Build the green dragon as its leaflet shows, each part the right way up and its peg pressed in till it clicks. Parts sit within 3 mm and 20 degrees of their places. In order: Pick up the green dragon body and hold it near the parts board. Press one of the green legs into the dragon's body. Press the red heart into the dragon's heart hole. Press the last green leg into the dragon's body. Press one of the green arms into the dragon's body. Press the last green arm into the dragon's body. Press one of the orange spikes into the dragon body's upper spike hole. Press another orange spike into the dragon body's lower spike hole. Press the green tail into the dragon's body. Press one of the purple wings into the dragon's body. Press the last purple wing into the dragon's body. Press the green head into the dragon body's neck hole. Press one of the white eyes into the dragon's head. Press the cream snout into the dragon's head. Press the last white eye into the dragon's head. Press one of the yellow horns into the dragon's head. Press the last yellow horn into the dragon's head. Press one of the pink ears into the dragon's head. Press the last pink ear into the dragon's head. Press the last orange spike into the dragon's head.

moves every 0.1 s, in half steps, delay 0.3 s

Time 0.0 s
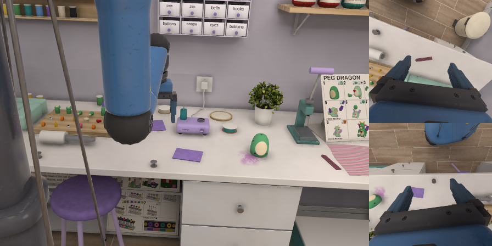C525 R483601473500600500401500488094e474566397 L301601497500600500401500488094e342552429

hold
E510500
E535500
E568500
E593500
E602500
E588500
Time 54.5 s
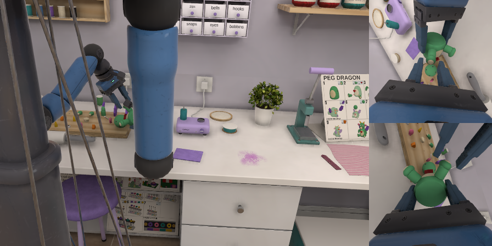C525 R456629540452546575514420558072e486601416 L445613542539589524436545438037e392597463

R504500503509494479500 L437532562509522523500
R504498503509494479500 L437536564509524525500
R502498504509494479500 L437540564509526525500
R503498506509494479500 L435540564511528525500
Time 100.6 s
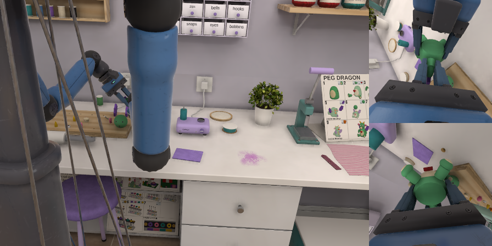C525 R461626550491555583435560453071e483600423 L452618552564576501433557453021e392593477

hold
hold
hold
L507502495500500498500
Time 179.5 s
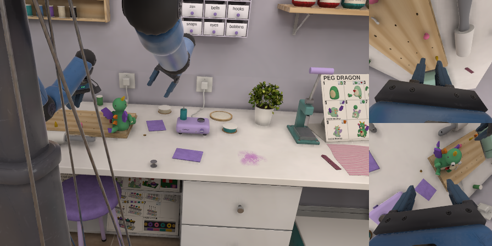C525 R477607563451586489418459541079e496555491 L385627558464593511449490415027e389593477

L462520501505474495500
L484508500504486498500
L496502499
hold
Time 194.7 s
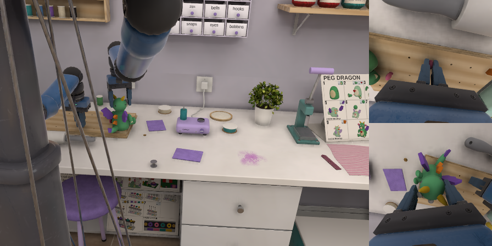C525 R438623561500600500408500462066e463560484 L395647558501599513400500506010e385596471

R502470504500524500500 L508466499505510491500
R503476508500538498500 L514474496508518485500
R503478510500552498500 L520478496510526481500
R503480508500560498500 L522480497513530478500
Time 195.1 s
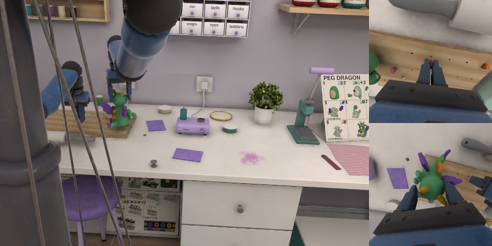C525 R438617561500600500406500465066e462560485 L395640558502599514400501507010e385595471

R505482509502562498500 L524482495517530476500
R505484509502560498500 L526482495521528475500
R505488507502560498500 L524482495523528475500
R503488508502562500500 L524480495523526477500
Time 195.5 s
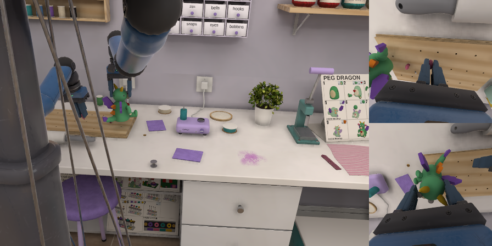C525 R439613563501600500400501502066e462556487 L399635558518596520404513526010e383597468

R501492508502562500500 L523480493523524477500
R501494508502560502500 L524478495526522479500
R499494508504560501500 L525478493528520478500
R501494506502560502500 L523476493530518478500
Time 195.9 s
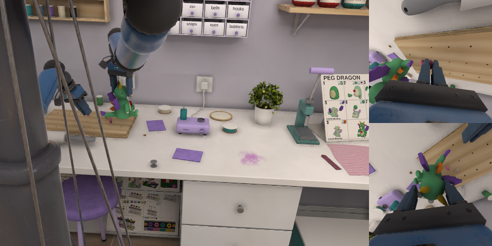C525 R440611565503600500412503548066e462553489 L404631557541587529416523548010e381598462

R501494506502558504500 L523476493530516480500
R499494506502558504500 L523476493528514480500
R499496504502558504500 L523476493530512480500
R498496502502554502500 L524474495532510478500
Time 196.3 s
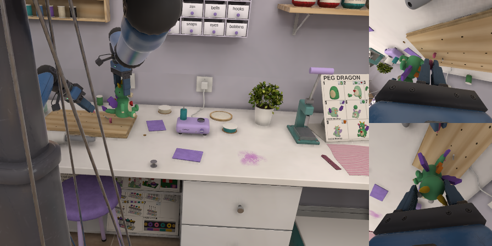C525 R440611567502600500443501582066e462550490 L409627555559571538429524566010e381600455

R498498500500550502500 L524470495531506476500
R497502494500540502500 L526464495535502475500
R497504490500528500500 L530456498543498472500
R497502490498514498500 L532452502545494470500
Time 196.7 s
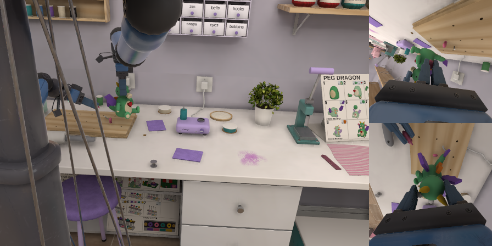C525 R440611568500600501483499599066e462550490 L415621554573552546439518577010e381601449

R499500492 L533456506541490471500
L531470510530492480500
L528484515519494490500
L522492513
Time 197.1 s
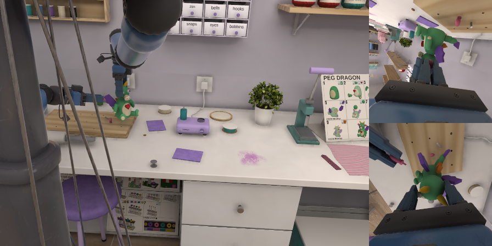C525 R439612567500600500506500600066e462551490 L421612554579520557441506580010e382601441

L515498508502500498500
L506500503
hold
hold
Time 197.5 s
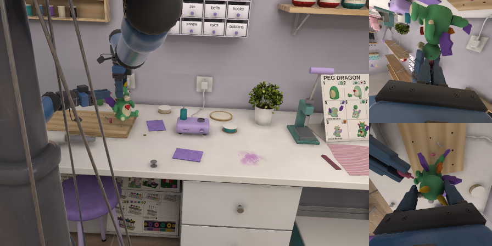C525 R439613566500600500506500600066e462551490 L427608558578503563437500578010e382601441

hold
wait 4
L504500501502498500500
L509502505
L511502509500498500500
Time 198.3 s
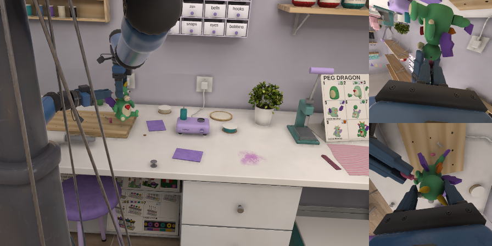C525 R439613566500600500506500600066e462551490 L428608558578503563437500578010e382601441

L511502509
L509502507
L506500503
L504498501
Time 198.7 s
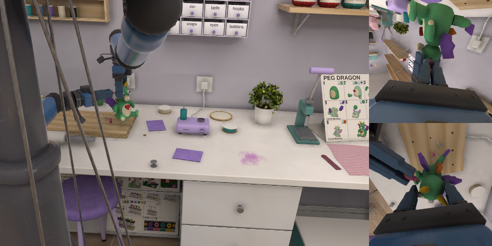C525 R439613566500600500506500600066e462551490 L430609559577502564436500577010e382601442

hold
hold
hold
hold
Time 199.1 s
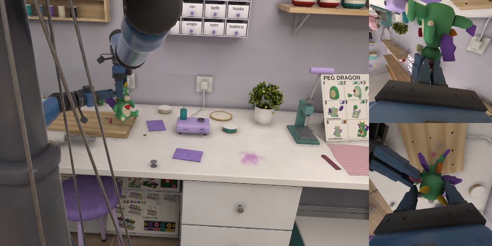C525 R439613566500600500506500600066e462551490 L431609561577502564436500577010e382601444

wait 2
L502500502
L506500503
L511502507
L513502508
L515502510
R491494493 L515500510
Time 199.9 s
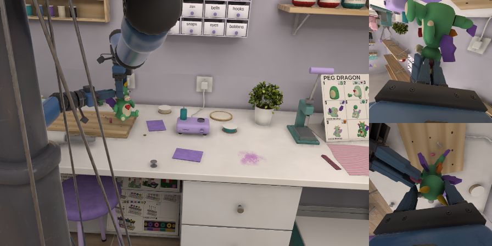C525 R440613567500600500506500600066e462551490 L432609561577502564436500577010e382601444

L513500508
hold
hold
hold
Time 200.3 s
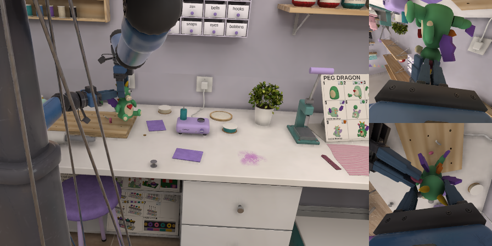C525 R441613567501600501506498600066e463551490 L433610562577502564436500577010e382601445

hold
L504498503
L500498498500498502500
L496496497498498502500
L493496495498498500510
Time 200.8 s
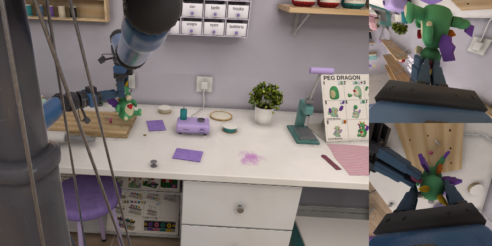C525 R441613567501600501507498600066e463551490 L433610562577502564436500577010e382601445

L496498497500498500508
hold
hold
hold
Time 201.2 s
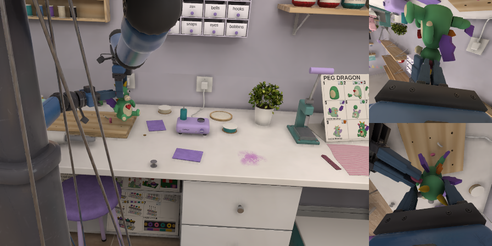C525 R439613566500600500506500600066e462551490 L432610561576504565435501576010e382601444

hold
L500498496
L493496491
L484496486
R502494500500498500500 L471494477498502502500
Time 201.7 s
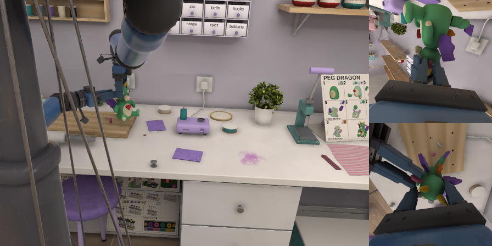C525 R439613566500600500506500600066e462551490 L431610561576504565435500576018e382601444

R506494503500494500500 L462496472494502503500
R515492508502486502500 L467506478487506508500
R526490513502474502500 L474514489480510515508
R530492514502458502500 L484522502474512519500
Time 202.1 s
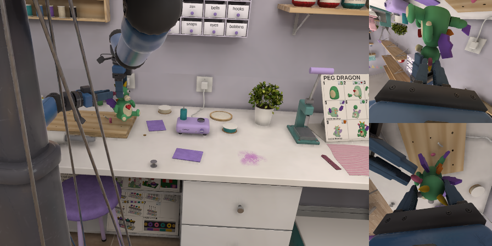C525 R439613566500600500505500600066e462551490 L428609559576505565435500576018e382601441

R528492515502448504500 L493528511472512520500
R523494509500442504500 L498526512472510520500
R519494506500440502500 L497520510474506517500
R512494502502440502500 L499518508478504515500
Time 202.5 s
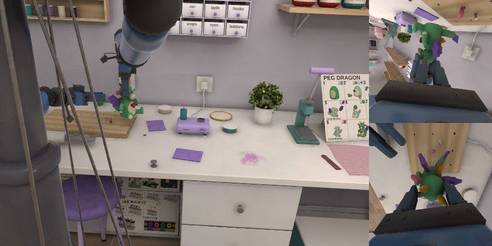C525 R444612569499600501484499599066e465550491 L422612556579521558440506580022e382601442

R512494501502440502500 L499516508478504515500
R512496501502438502500 L499516508478502515500
R512496501502438502500 L501516510478500515500
R512496501502440502500 L501516510476496515500
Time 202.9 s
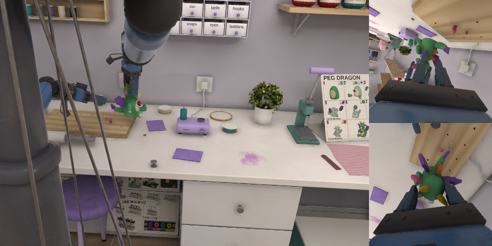C525 R448611571496600501443497582066e468549492 L422618559578541547443514581026e381600451

R512496501502442500500 L499516510476494517500
R510494501504442500500 L499516510476492517500
R510494499504440500500 L499518512474490515500
R512496499502440500500 L502518514472486518500
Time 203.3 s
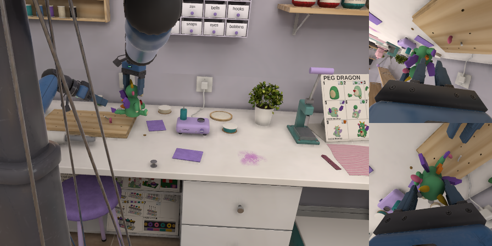C525 R451612571494600500412495547066e470549493 L421622561572558539441522578026e381599459

R512496501502442500500 L502520514472482520500
R510496501504444501500 L502520514472480522500
R508496499504444501500 L501520512472480522500
R508496497502442500500 L501518512477478523500
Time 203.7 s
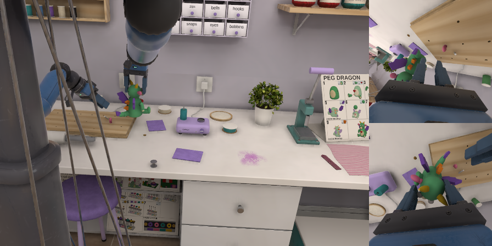C525 R454612571495600499400495502066e471549493 L422626564561573531432529567026e383597467

R508494497502440500500 L502516514479474525500
R506496497502440500500 L502516514479472525500
R506496497504440500500 L504516514483472524500
R508496497504440500500 L503516512487472526500
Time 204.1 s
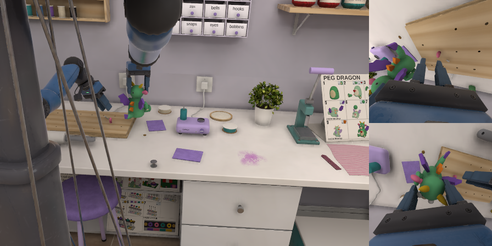C525 R456612571495600499409495459066e472550493 L422631567543587522418528549026e386594476

R508496497502440498500 L503516512489472526500
R508496497501442496500 L503514512493472523500
R506496499501448496500 L501512510497474521500
R506496497501462496500 L501510508498482516500
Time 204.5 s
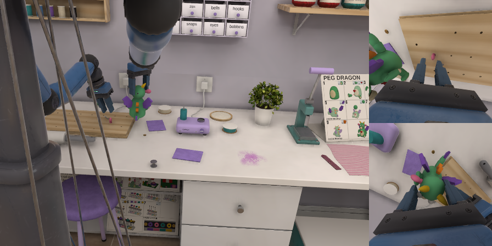C525 R457612571496600499437497422066e473551492 L423635571521596517405516527026e392589483

R504494498501476496500 L500506504499490510500
hold
L500498498500498502500
hold
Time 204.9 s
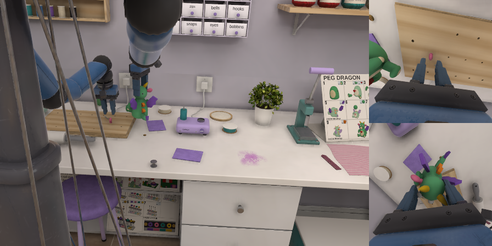C525 R459612571499600499470499404066e472551492 L423638573503599515400501508026e397586488

hold
hold
hold
hold
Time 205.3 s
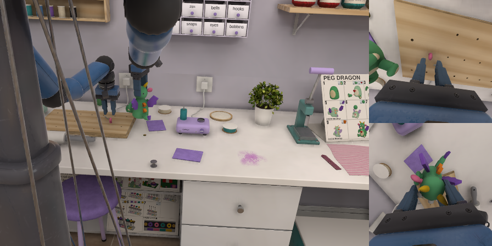C525 R459612571500600499475500403066e472551492 L423639573500599515400499506026e398585489

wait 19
L502506500
L502516498500500498500
L500528498
L500536498
L502530498498500500500
L502518498498500500474
